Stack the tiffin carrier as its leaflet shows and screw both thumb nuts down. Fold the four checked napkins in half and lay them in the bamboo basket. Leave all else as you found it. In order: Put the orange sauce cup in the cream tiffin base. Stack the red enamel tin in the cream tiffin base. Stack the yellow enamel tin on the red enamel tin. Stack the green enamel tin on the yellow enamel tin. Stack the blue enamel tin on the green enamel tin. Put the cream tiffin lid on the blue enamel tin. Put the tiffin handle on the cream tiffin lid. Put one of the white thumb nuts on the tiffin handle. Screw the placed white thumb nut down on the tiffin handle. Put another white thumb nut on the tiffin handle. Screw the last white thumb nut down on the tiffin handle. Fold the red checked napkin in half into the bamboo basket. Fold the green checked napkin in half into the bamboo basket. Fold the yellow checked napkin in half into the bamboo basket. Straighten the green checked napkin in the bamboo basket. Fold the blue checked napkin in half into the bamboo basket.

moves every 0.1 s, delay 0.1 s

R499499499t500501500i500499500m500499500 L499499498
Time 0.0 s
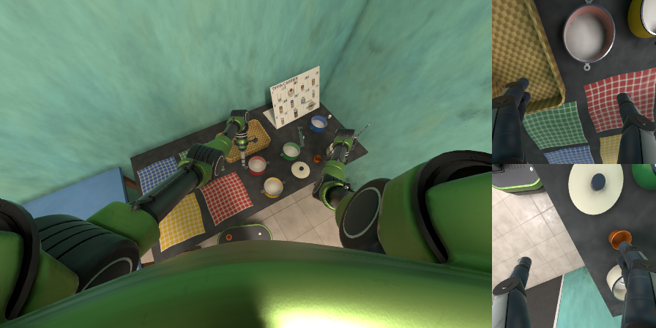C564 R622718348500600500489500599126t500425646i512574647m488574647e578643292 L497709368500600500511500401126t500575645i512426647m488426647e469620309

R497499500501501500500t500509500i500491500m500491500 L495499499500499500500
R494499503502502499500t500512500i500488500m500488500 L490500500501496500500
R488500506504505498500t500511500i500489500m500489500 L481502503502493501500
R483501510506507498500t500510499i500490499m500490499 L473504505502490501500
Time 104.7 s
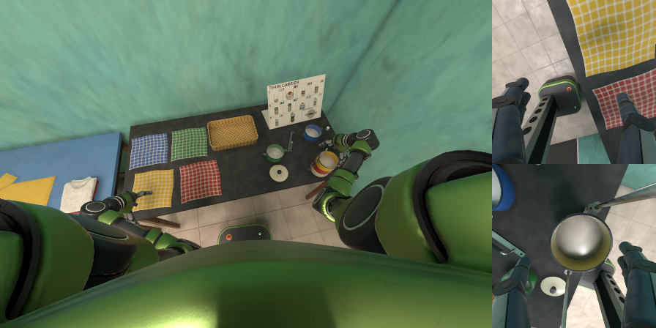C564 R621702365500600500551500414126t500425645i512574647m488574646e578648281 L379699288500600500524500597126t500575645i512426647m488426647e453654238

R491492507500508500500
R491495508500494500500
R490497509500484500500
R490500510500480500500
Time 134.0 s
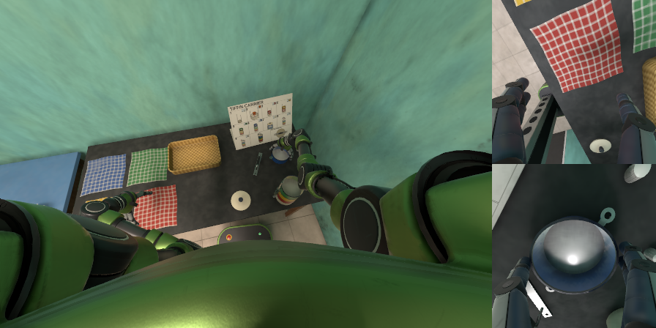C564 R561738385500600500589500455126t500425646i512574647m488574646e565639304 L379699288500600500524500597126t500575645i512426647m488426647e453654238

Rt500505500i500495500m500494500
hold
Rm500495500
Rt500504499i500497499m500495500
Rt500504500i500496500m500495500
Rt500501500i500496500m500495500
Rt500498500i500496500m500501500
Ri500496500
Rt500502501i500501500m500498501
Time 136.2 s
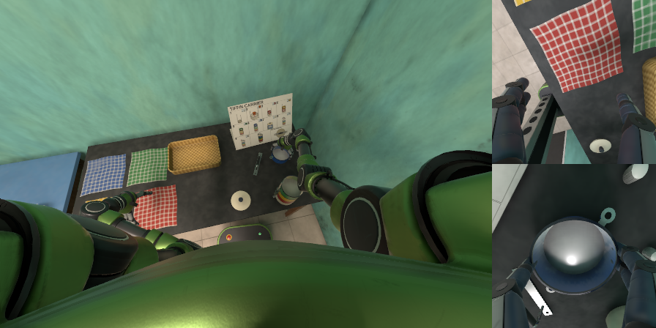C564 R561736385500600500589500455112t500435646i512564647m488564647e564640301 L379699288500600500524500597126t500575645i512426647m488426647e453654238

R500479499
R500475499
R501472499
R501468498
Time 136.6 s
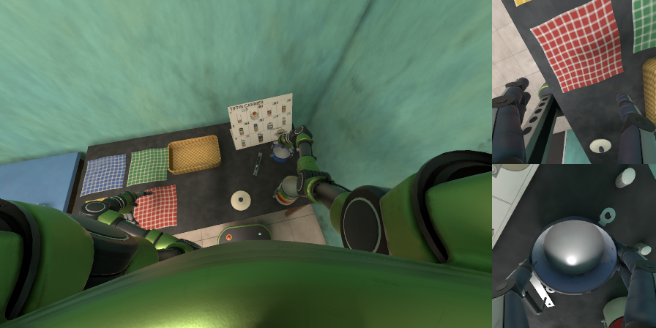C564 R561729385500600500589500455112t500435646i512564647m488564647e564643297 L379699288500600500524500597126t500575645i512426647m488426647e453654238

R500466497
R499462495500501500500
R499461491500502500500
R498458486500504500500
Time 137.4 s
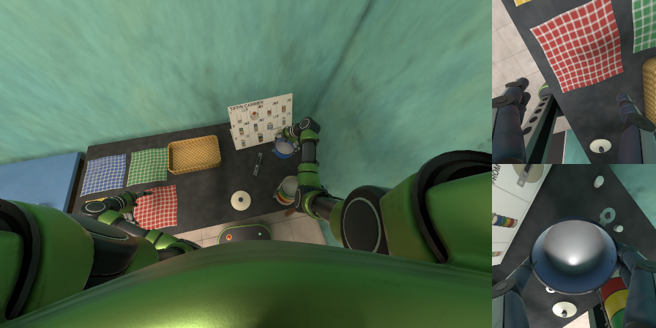C564 R560704378500600501585500448112t500435646i512564647m488564647e561649283 L379699288500600500524500597126t500575645i512426647m488426647e453654238

R497458472499507500500
R497458472499507500500
R496459472500507500500
R497458472500508500500
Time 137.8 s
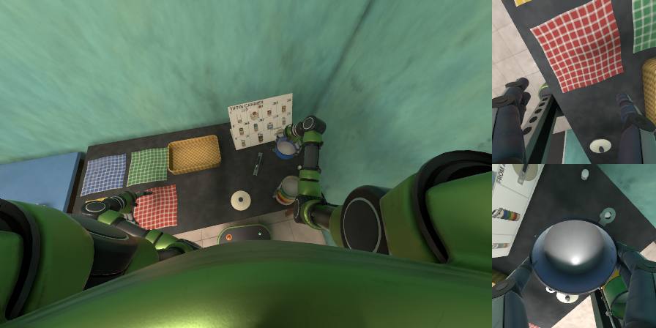C564 R559690369500600500581500441112t500435646i512564647m488564647e560652275 L379699288500600500524500597126t500575645i512426647m488426647e453654238

R497459472500508500500
R498461470499508501500
R499466468499507500500
R501474464
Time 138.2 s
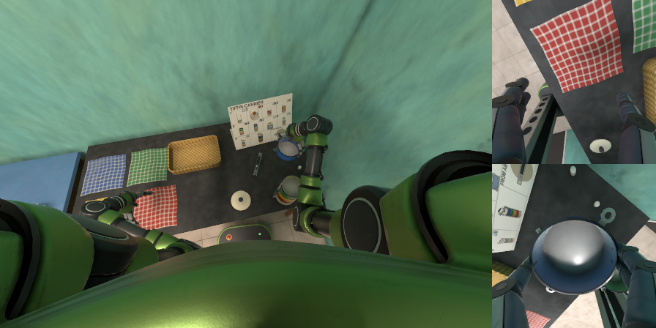C564 R558678360500600500575500434112t500435646i512564647m488564647e559653268 L379699288500600500524500597126t500575645i512426647m488426647e453654238

R502481460
R504489456
R506494452
R507498452
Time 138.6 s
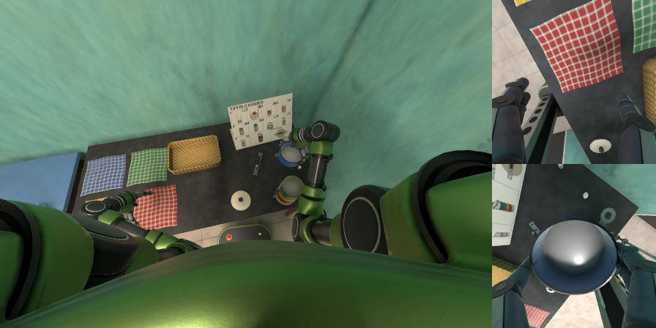C564 R559673346500600500574500433112t500435646i512564647m488564647e558654258 L379699288500600500524500597126t500575645i512426647m488426647e453654238

R507499454
R506500458
R505500461
R504501464
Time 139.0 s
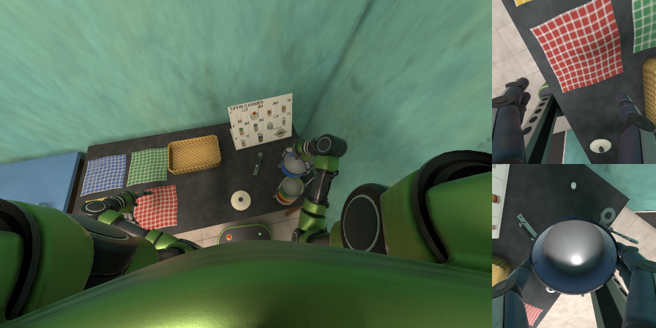C564 R561673332500600500574500433112t500435646i512564647m488564647e554654245 L379699288500600500524500597126t500575645i512426647m488426647e453654238

R504501467
R504501471
R504500475
R503500479
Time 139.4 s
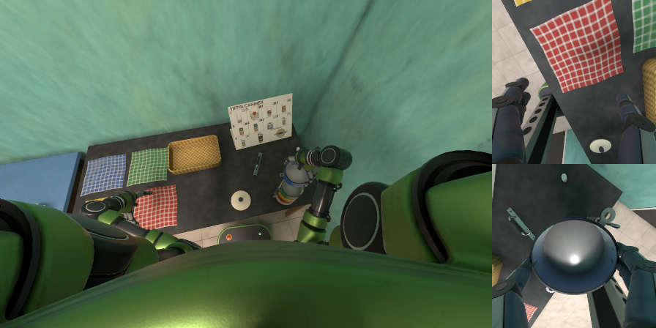C564 R563674323500600500574500433112t500435646i512564647m488564647e551653236 L379699288500600500524500597126t500575645i512426647m488426647e453654238

R503500483
R502500486
R502500489
hold
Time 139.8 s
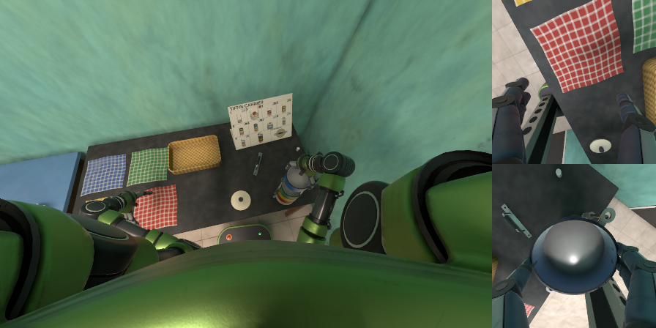C564 R563674318500600500574500433112t500435646i512564647m488564647e549652232 L379699288500600500524500597126t500575645i512426647m488426647e453654238

hold
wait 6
R500500500
hold
R501501500
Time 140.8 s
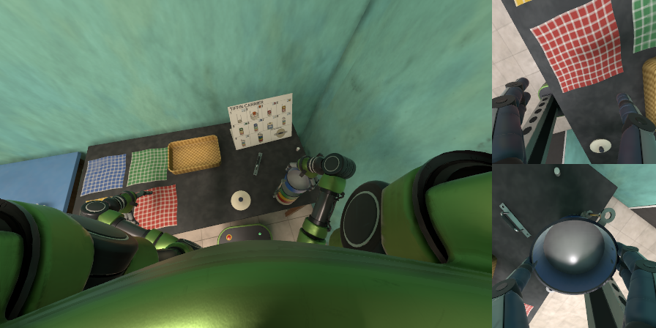C564 R563674317500600500574499433112t500435646i512564647m488564647e548652231 L379699288500600500524500597126t500575645i512426647m488426647e453654238

R501502499
R501504499
R500505499
R500506499
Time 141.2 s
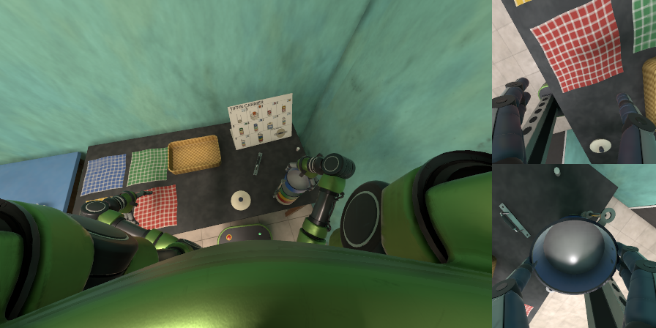C564 R563675317500600500574499433112t500435646i512564647m488564647e548651231 L379699288500600500524500597126t500575645i512426647m488426647e453654238

R500506499
R500506499
R501506499
R501506499
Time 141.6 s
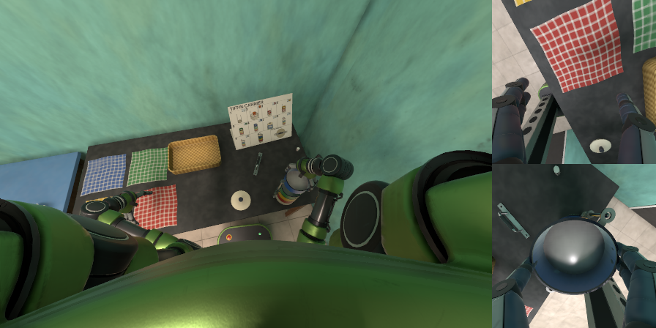C564 R563677317500600500574499433112t500435646i512564647m488564647e548651230 L379699288500600500524500597126t500575645i512426647m488426647e453654238

R501506499
R500506499
R500506499
R500505499
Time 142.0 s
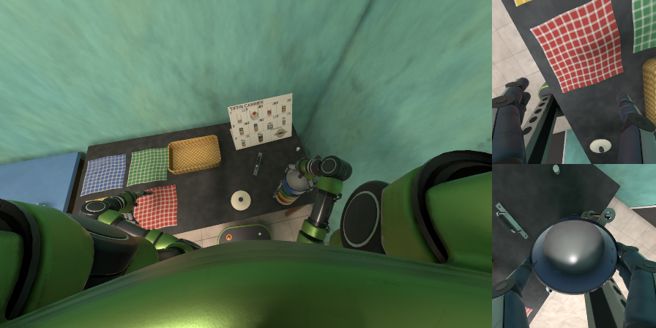C564 R563679317500600500574499433112t500435646i512564647m488564647e548651229 L379699288500600500524500597126t500575645i512426647m488426647e453654238

hold
hold
hold
Rt500522503i500481502m500477502
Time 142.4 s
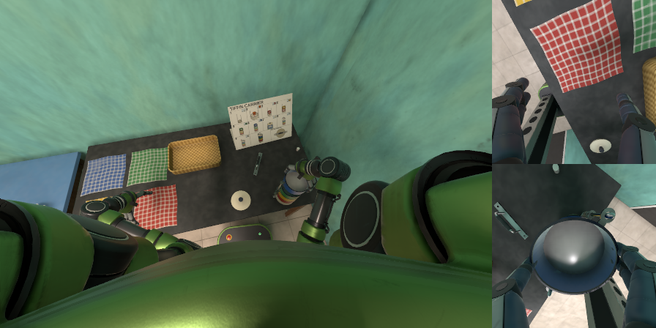C564 R563681317500600500574499433112t500435646i512564647m488564647e547651229 L379699288500600500524500597126t500575645i512426647m488426647e453654238

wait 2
R500501499
R500504499
R501507499
R501509499
R501512499
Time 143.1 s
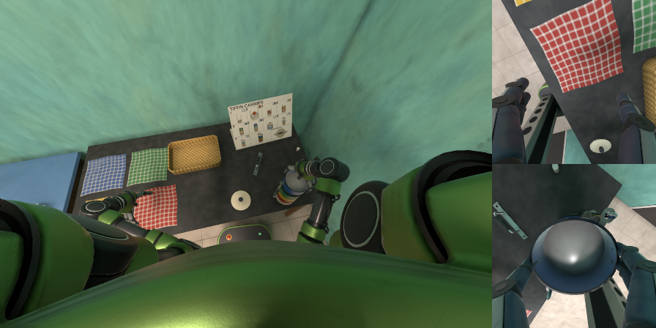C564 R563683317500600500574499433112t500435646i512564647m488564647e547651228 L379699288500600500524500597126t500575645i512426647m488426647e453654238

R500514499
R500515499
R500513499
R500510499
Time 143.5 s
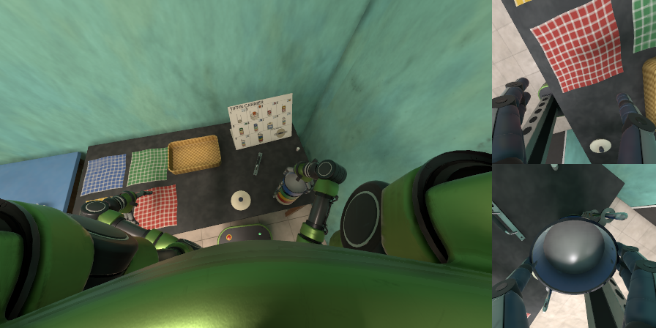C564 R563688317500600500574499433112t500435646i512564647m488564647e547650227 L379699288500600500524500597126t500575645i512426647m488426647e453654238

R500507499
R501504499
hold
hold
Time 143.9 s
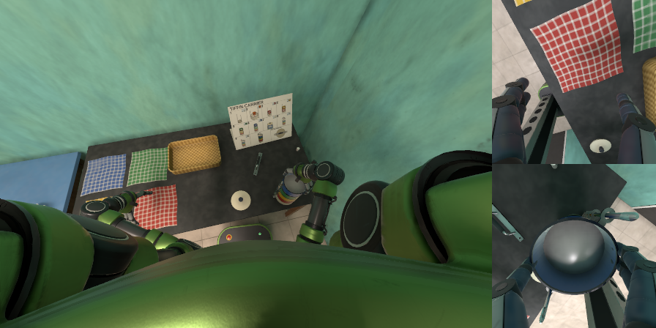C564 R563690317500600500574499433112t500435646i512564647m488564647e547650227 L379699288500600500524500597126t500575645i512426647m488426647e453654238

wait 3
R500500500
R500501500
R500502499
R500503499
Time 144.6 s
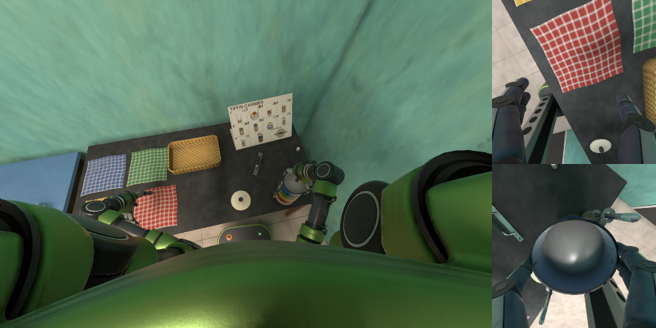C564 R563690318500600500574499433112t500435646i512564647m488564647e547650226 L379699288500600500524500597126t500575645i512426647m488426647e453654238

R500503499
R500503499
R501503499
R501503499
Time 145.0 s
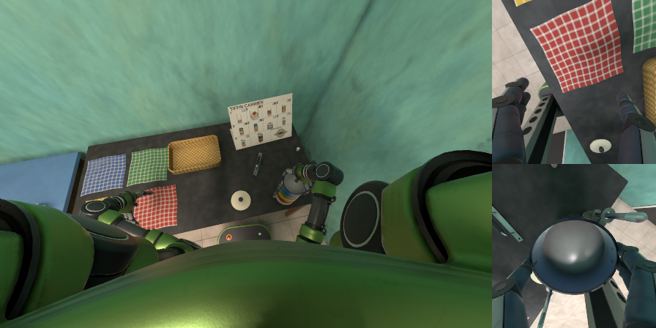C564 R563691317500600500574499433112t500435646i512564647m488564647e547650226 L379699288500600500524500597126t500575645i512426647m488426647e453654239

R501503499
R500503499
R500503499
R500503499
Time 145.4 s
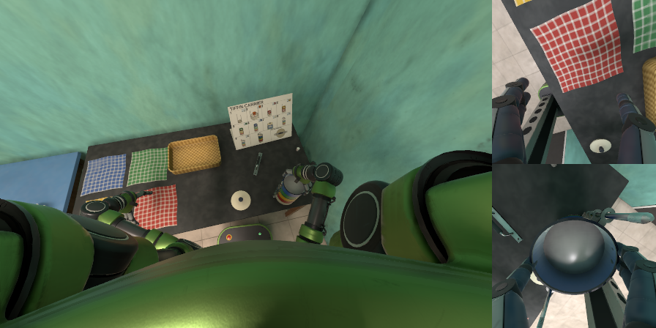C564 R563693317500600500574499433112t500435646i512564647m488564647e546650226 L379699288500600500524500597126t500575645i512426647m488426647e453654238

R500503499
R501504499
R501504499
R501499499
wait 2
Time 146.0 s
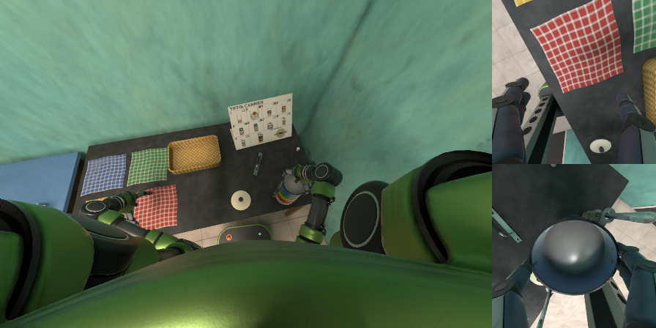C564 R564693318501600500574499433112t500435646i512564647m488564647e547650226 L379699289500600500524500597126t500575645i512426647m488426647e454654239

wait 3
R500500500t500512502i500490502m500487502
Rt500501500i500499500m500499500
Rt500499500i500501500m500501500
Rt500498500i500502500m500502500
Rt500497501i500503501m500503501
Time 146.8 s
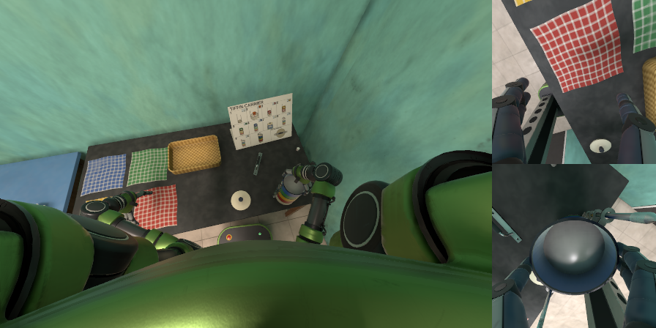C564 R563693318501600500574499433117t500432645i512566646m488566646e546650226 L379699288500600500524500597126t500575645i512426647m488426647e453654239

R501500499t500493501i500507501m500507501
Rt500494500i500507500m500507500
hold
hold
hold
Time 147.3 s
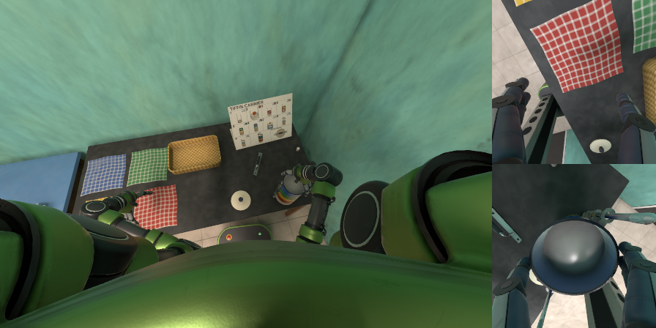C564 R563693317500600500574499433126t500425645i512574647m488574647e546650226 L379699288500600500524500597126t500575645i512426647m488426647e453654239

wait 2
R500495499
R500489499
R500482499
R501477499
R501477500
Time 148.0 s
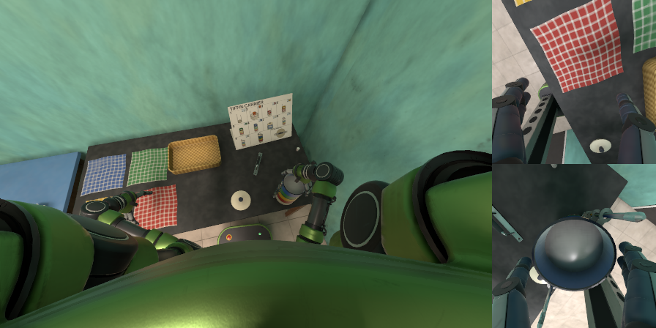C564 R563689317500600500574499433126t500425645i512574647m488574647e547650227 L379699288500600500524500597126t500575645i512426647m488426647e453654239

R501480500
R500487499
R500493499
hold
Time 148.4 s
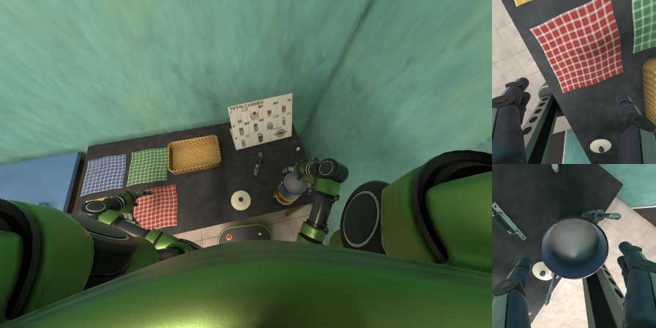C564 R563683317500600500574500433126t500425645i512574647m488574647e547650228 L379699288500600500524500597126t500575645i512426647m488426647e453654238

hold
hold
R501495499t500508500i500492500m500491500
R501489499t500512500i500488500m500488500
R500480500t500511500i500489500m500489500
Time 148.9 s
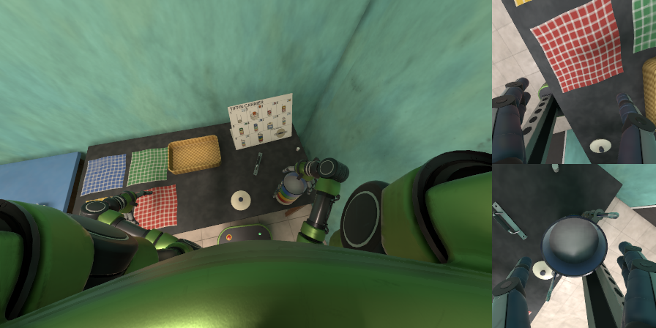C564 R563682317500600500574499433122t500430646i512569647m488569647e547651228 L379699288500600500524500597126t500575645i512426647m488426647e453654239

R499474499t500511499i500490499m500489499
R492472499500499501500t500511500i500490500m500489500
R484473498500497501500t500511500i500489500m500489500
R468480497500493500500t500512500i500489500m500488500
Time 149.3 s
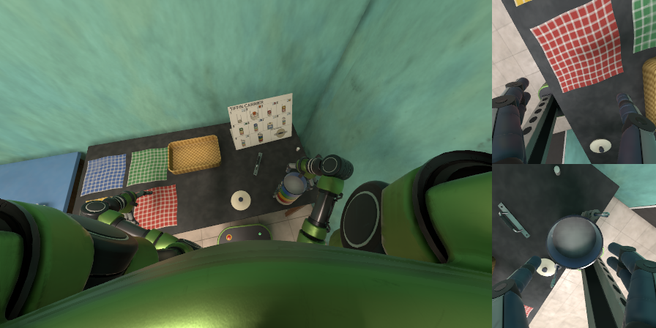C564 R562674317500600500574500433094t500444646i512555647m488554647e549651231 L379699288500600500524500597126t500575645i512426647m488426647e453654238

R454487497500490500500t500511500i500489500m500488500
R444494496500487500500t500511500i500489500m500488500
R440497495500487501500t500512500i500488500m500489500
R440503494500487501500t500505500i500495500m500495500
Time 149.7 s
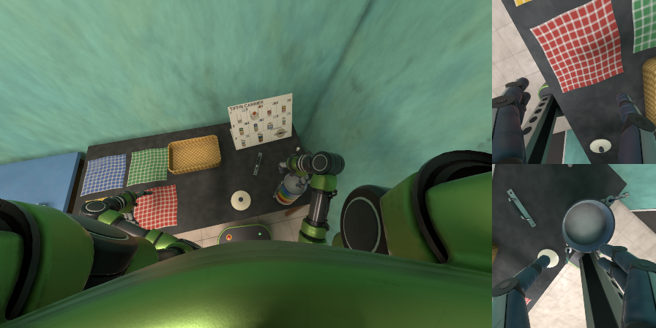C564 R547670317501600500581499442066t500458646i512542647m488540647e556651229 L379699288500600500524500597126t500575645i512426647m488426647e453654239

R442510494500487501500t500505500i500495500m500495500
R445520493500488501500m500498500
R448528492500489501500t500509498i500494499m500494499
R451535491500490501500t500503500i500498500m500498500
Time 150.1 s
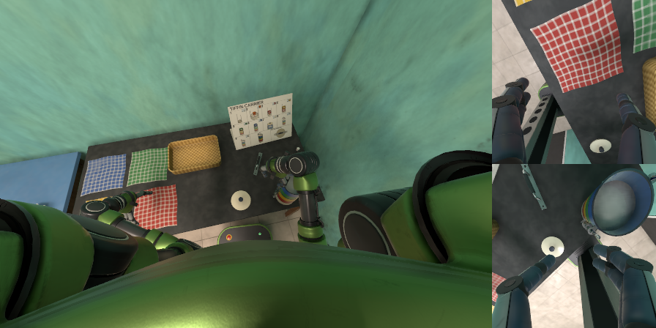C564 R529674315501600500589499454054t500464646i512536647m488535647e563651230 L379699288500600500524500597126t500575645i512426647m488426647e453654238

R453539491501490501500t500499500i500499500m500499500
R454542490500490501500m500501500
R455543491500490501500m500501500
R456544491500490501500
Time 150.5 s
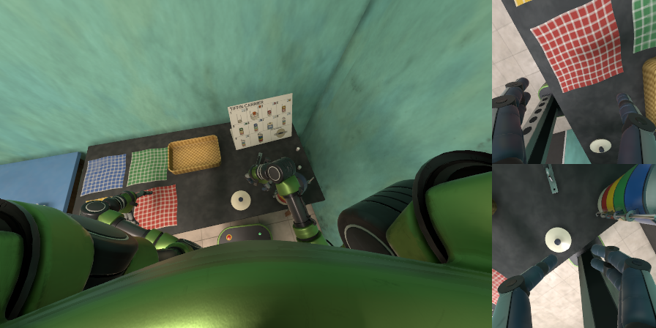C564 R513686312501600500593499465051t500465645i512534647m488533646e568652233 L379699288500600500524500597126t500575645i512426647m488426647e453654239

R460546492501490502500
R467550493
R474554495500496501500
R482558496
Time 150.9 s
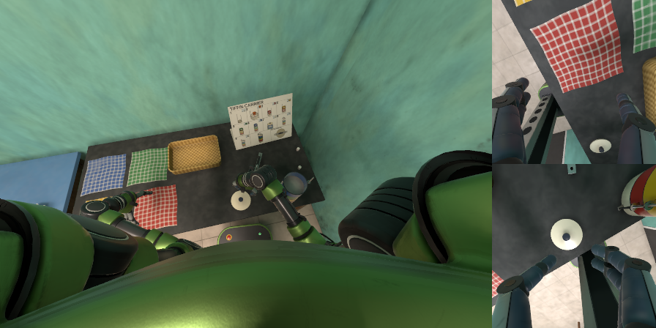C564 R500701310501600500597499474052t500465645i512534647m488534646e569652237 L379699288500600500524500597126t500575645i512426647m488426647e454654238

R488560497
R492558498
R495553498501500501500
R497545498
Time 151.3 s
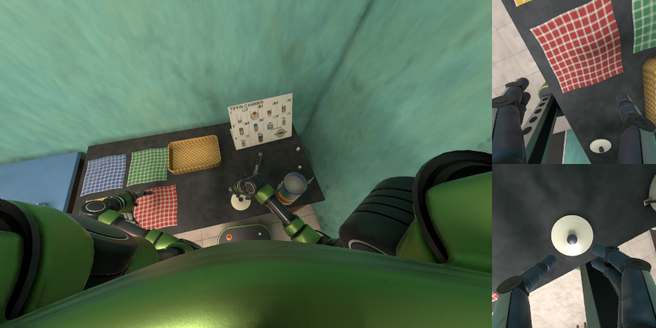C564 R496721309501600499597499475052t500465645i512534647m488534646e568653241 L379699288500600500524500597126t500575645i512426647m488426647e454654238

R500538498
R500529499
R501522499
R501513500
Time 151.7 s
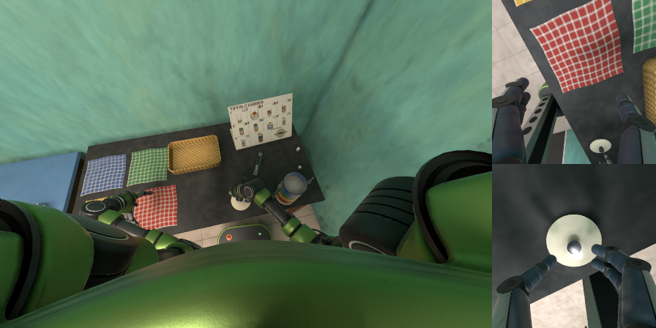C564 R495733309500600500597500475052t500465645i512534647m488534646e566653242 L379699288500600500524500597126t500575645i512426647m488426647e454654238

hold
hold
hold
hold
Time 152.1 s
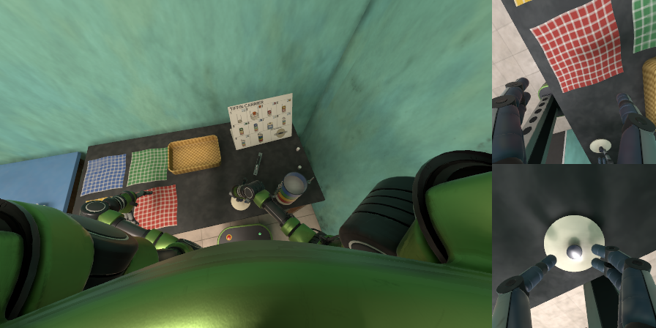C564 R495735309500600500597500475052t500465645i512534647m488534646e566653243 L379699288500600500524500597126t500575645i512426647m488426647e454654238

R501503499t500502500i500498500m500499500
R501507499t500509498i500493499m500493499
R501512499t500502500i500498500m500498500
R501515500t500510498i500492499m500492499
R501515500t500499501i500500501m500500501
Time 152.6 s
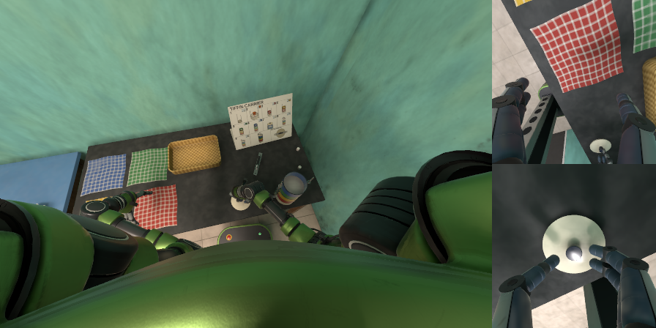C564 R495738309500600500597500475044t500470645i512530646m488530646e566654243 L379699288500600500524500597126t500575645i512426647m488426647e454654238

R501513500
Ri500502500
hold
hold
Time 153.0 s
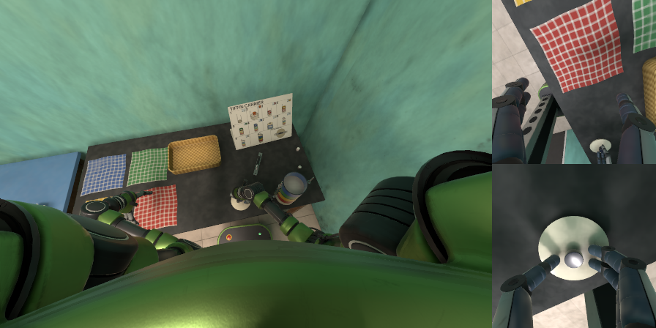C564 R495742309500600500597500475043t500470645i512529647m488529647e565654244 L379699288500600500524500597126t500575645i512426647m488426647e454654238

hold
Rt500504500i500496500m500495500
Rt500505500m500494500
Rt500505500i500496500
Rt500505500i500496500m500494500
